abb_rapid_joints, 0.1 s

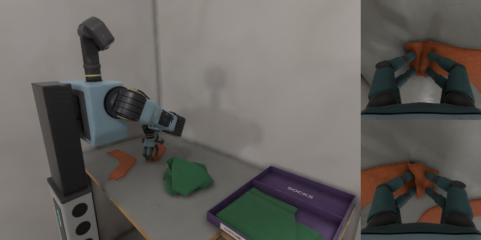R joints 61 -4 -94 75 -118 80 57, 375 102 15, 0 0 -100, -91 -41 0, 22, tips 19 -21 129, 19 17 129, -19 18 129, -19 -17 129. L joints 42 31 -35 59 44 -88 90, 555 335 15, 0 0 -100, -16 -99 0, 23, tips 19 21 129, 19 -18 128, -19 -18 129, -19 18 129. Torso joints 744. Base. Camera -284 -859 574, 66 70 -27, 72 -69 -3
T_ROB_R: MoveAbsJ [60.7,-3.5,-94.2,74.9,-118.2,80.4,57.4], vmax, fine, tool0;
T_ROB_R: g_MoveTo 22.2;
T_ROB_R: Set_thumb [18.6,-21.2,129.4];
T_ROB_R: Set_index [18.6,17.2,128.5];
T_ROB_R: Set_middle [-18.6,17.5,128.7];
T_ROB_R: Set_ring [-18.6,-17.5,128.6];
T_ROB_L: MoveAbsJ [42.5,31.0,-35.3,59.2,44.4,-87.7,90.1], vmax, fine, tool0;
T_ROB_L: g_MoveTo 22.7;
T_ROB_L: Set_thumb [18.6,21.2,129.2];
T_ROB_L: Set_index [18.6,-17.7,128.4];
T_ROB_L: Set_middle [-18.6,-17.7,128.6];
T_ROB_L: Set_ring [-18.6,18.2,128.7];
Set_torso [744.2];
Set_base [0.0,0.0,0.0];

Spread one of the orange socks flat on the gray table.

T_ROB_R: MoveAbsJ [60.7,-4.0,-94.1,73.9,-118.0,80.4,56.9], vmax, fine, tool0;
T_ROB_R: g_MoveTo 0.0;
T_ROB_R: Set_thumb [18.6,-2.2,123.2];
T_ROB_R: Set_index [18.6,-7.8,117.7];
T_ROB_R: Set_middle [-18.6,-7.1,117.0];
T_ROB_R: Set_ring [-18.6,8.1,117.7];
T_ROB_L: MoveAbsJ [42.2,30.9,-35.3,59.7,44.3,-87.7,90.6], vmax, fine, tool0;
T_ROB_L: g_MoveTo 0.0;
T_ROB_L: Set_thumb [18.6,1.7,122.0];
T_ROB_L: Set_index [18.6,8.3,116.5];
T_ROB_L: Set_middle [-18.6,7.4,116.3];
T_ROB_L: Set_ring [-18.6,-8.8,116.4];
Set_base [-0.3,0.0,0.0];
